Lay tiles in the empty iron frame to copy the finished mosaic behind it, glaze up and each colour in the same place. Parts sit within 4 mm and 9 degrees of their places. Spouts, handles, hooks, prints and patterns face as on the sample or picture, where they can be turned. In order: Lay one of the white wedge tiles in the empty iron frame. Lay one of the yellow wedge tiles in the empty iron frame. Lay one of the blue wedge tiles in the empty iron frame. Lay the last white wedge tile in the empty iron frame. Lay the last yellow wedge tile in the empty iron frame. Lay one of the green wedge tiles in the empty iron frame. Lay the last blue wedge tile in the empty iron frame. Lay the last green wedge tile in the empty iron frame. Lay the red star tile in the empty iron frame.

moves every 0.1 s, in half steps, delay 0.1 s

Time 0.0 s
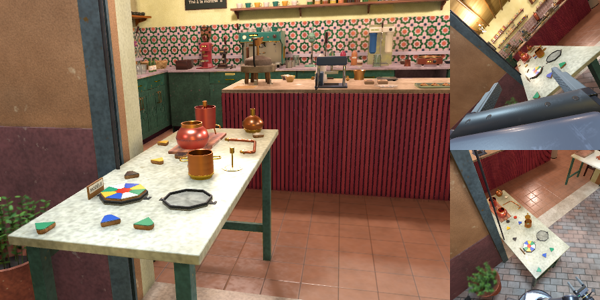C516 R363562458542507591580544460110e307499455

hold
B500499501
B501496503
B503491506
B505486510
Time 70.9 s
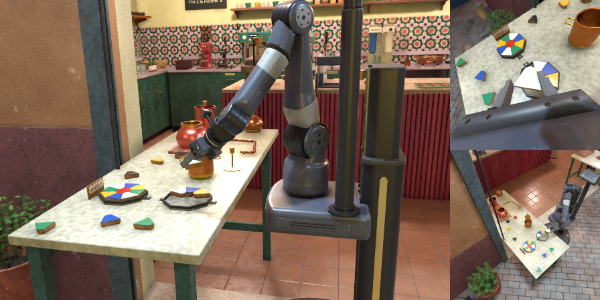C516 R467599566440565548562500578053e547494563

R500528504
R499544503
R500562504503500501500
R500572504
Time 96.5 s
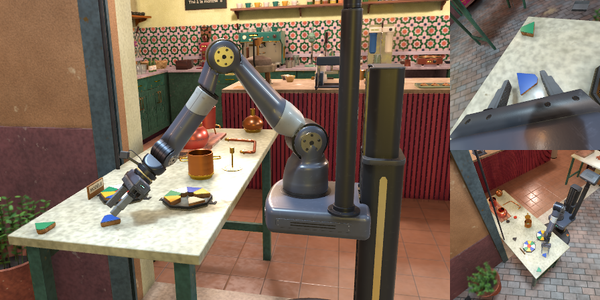C516 R407627543429564471462500592064e495519564

R489520498
R496512500
R500504500
hold
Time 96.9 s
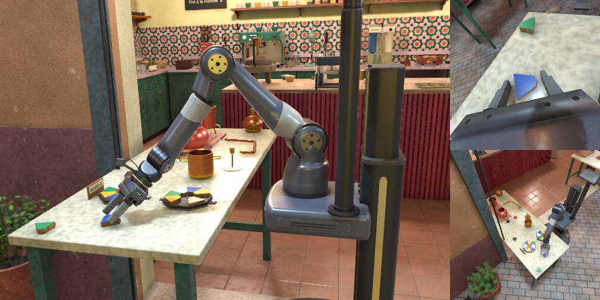C516 R404632542430564470460500592064e491523563

hold
R501498502500500500480
hold
hold
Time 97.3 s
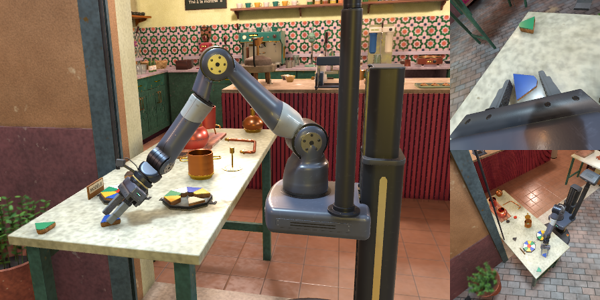C516 R404632542430564470460500592054e491524563

hold
hold
hold
R502488499500500500496
R503476501
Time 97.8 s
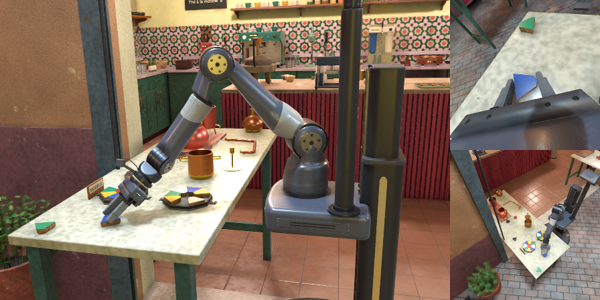C516 R404632542430564470460500592047e491524563

R511460506500502500500
R524448512501508497500
R542452520503516490500
R556462528504524483500
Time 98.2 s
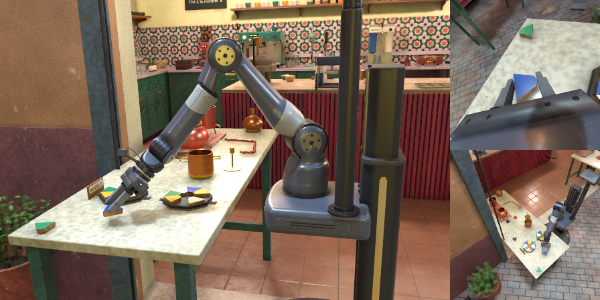C516 R408623544430566473465500594047e497518564

R567472534506530483500
R570482537508532486500
R562490532507528491500
R549496526505522496500
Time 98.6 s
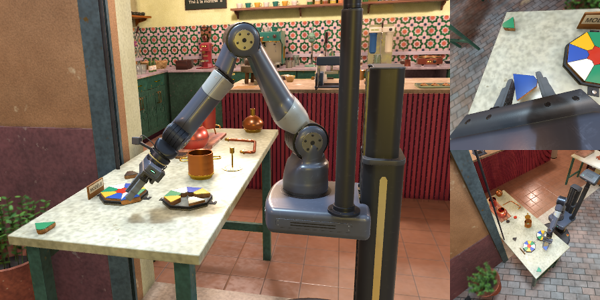C516 R422618551433574491486499599047e510508563

R541498523504518500500e526488494
R543498522504516500500e515482494
R555500530505524502500
R571506539507528506500
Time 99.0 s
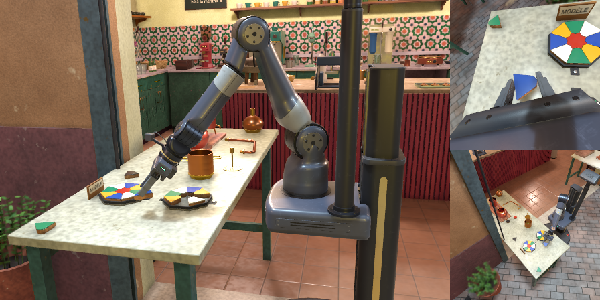C516 R431617556433574503500495600047e517504562

R579504544504528511500
R585510547501528514500
R576514541497524514500
R562518532494518513500
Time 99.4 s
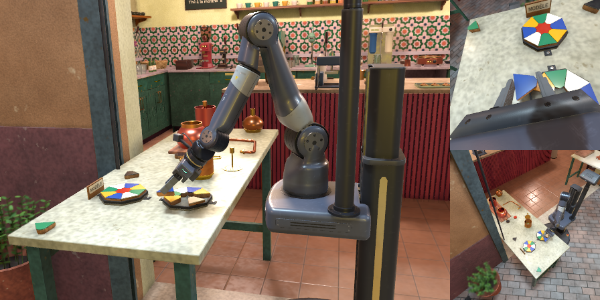C516 R448618565429568519521494598047e522501561

R544518524495512508500
R527516515495508504500
R514510509496504501500
hold
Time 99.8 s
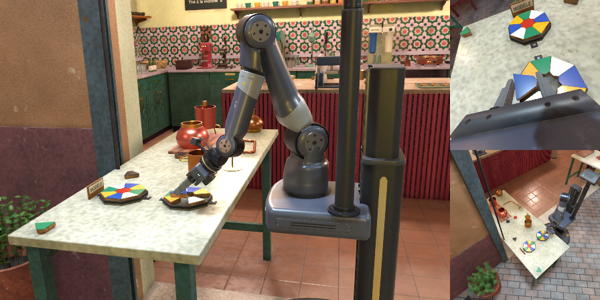C516 R456622569427564522529500596047e520503560

R501502504
R501500502
hold
hold
hold
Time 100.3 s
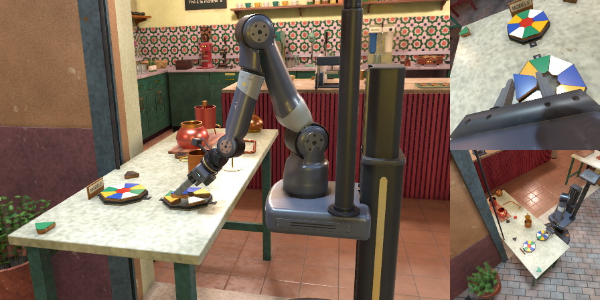C516 R457622569427564522529500596047e519503560

R502506499499502503500
R501512497
R501518497
R502518499498500501500
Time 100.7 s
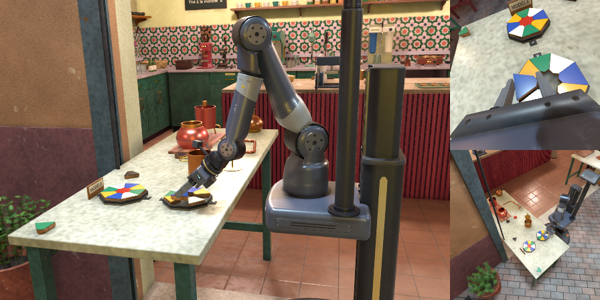C516 R457624568426564522530501596047e517504559

R502518499
R501516502
R501514502
R503512501
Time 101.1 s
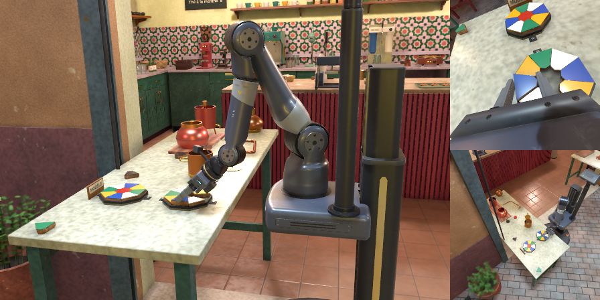C516 R457628568426564522529502596047e512507558

R500506500
R500502500
hold
hold
R503500501500500500510
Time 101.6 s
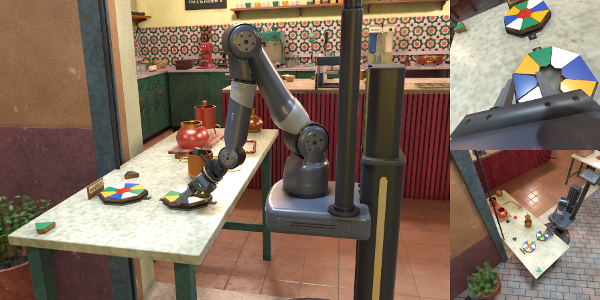C516 R457630568426564522529502596047e509509557

hold
hold
hold
R501498502500500500507
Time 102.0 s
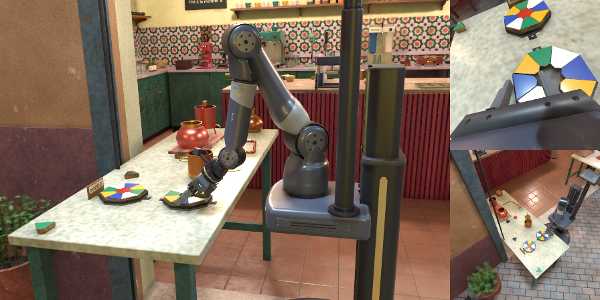C516 R457630568426564522529501596057e509509557

R501490502
R498478501
R490462497500500506500
R477450492502500510500
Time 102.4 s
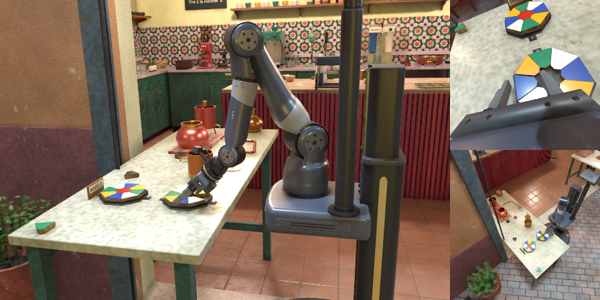C516 R456628568426564522529501596064e512507558

R452450480507498508500
R428456470512496504500
R415466464513498499500
R408474463512498498500
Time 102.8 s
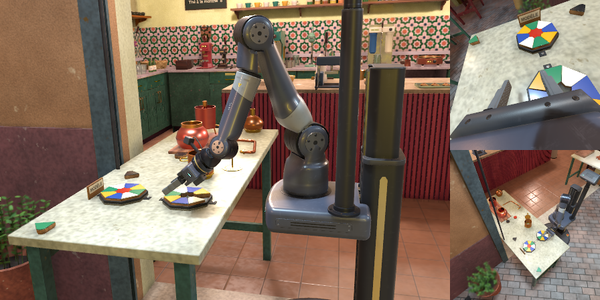C516 R446617564423558524528497596064e518504558

R406482461510498494500
R406486461505498492500
R408490463501496491500
R406492463499492492500
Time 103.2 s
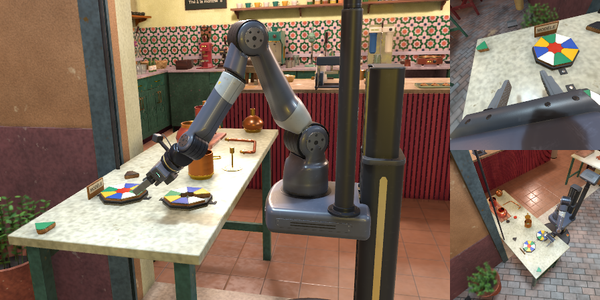C516 R425613556425560528527489596064e513507554

R406496461497490493500
R406498461495488493500
R406502463493486494500
R405504464492484497500
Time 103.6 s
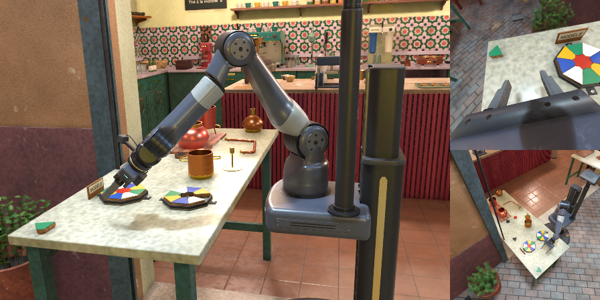C516 R404613547428566522520490597064e503514552

R405510464491482499500
R405514464491480504500
R410518466491478505500
R417522468494480507500
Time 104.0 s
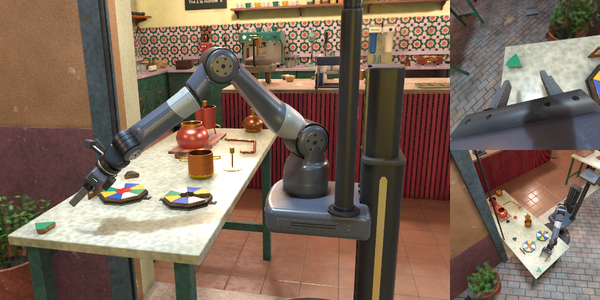C516 R383615539427568508507496600064e492526551

R430526474495482508500
R450526483496486506500
R471522492498490505500
R485516495
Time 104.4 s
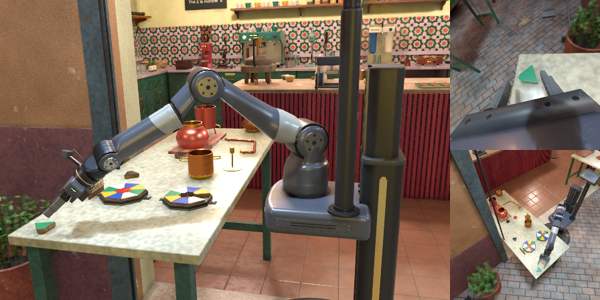C516 R367621532424565495494500600064e482539551

hold
R500500500500498500500
hold
hold
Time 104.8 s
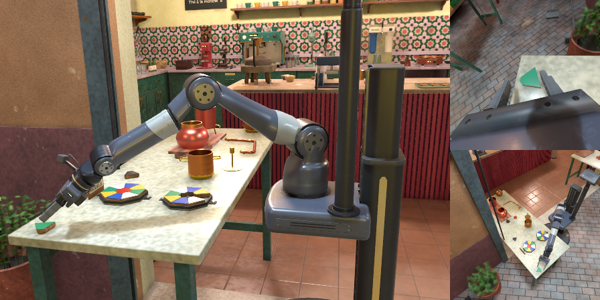C516 R364623531424564493491500600064e480542551

hold
hold
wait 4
R497506503
R491516504500502500500
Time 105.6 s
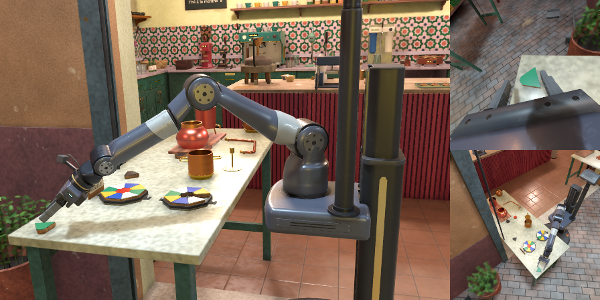C516 R364623532424564493491500600064e480543551

R482526505
R480530504
R484526504
R490518502500500500480
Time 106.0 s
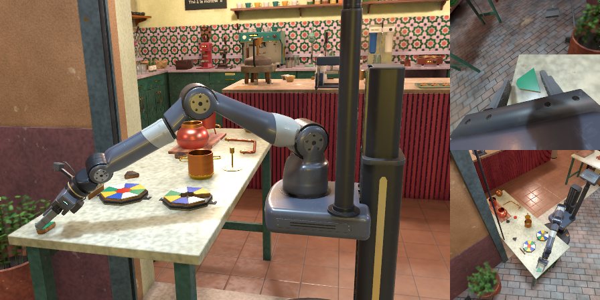C516 R360630532424565494492500600064e477549551

R496510501
hold
hold
hold
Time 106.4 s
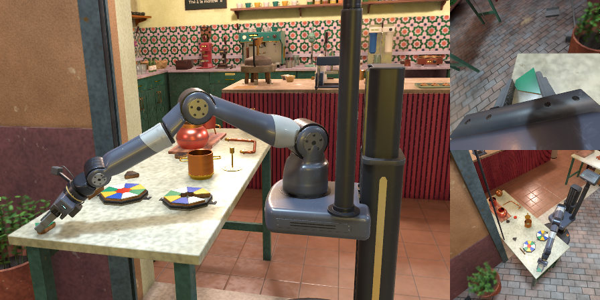C516 R359632532424565494492500600047e476552551

R501486502
R503474501498502501497
R513456506497504499497
R528444511497506497500
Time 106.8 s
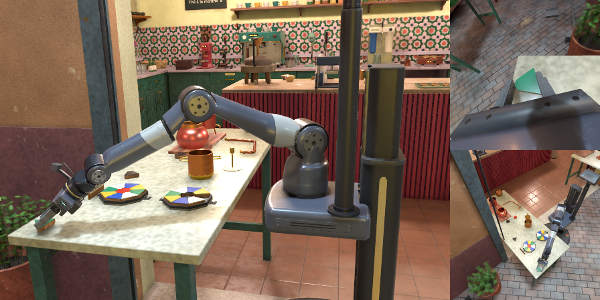C516 R359628532424565494493501600047e476551551

R548448520492514490500
R563458525487522484500
R568468527486526482500
R569476529486530482500
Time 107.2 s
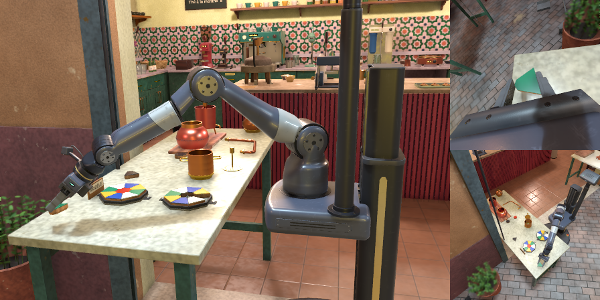C516 R370618537429570498505508600047e483537553

R567482528488530481500
R568484527489532483500
R571488528490534485500
R572488530490534485500
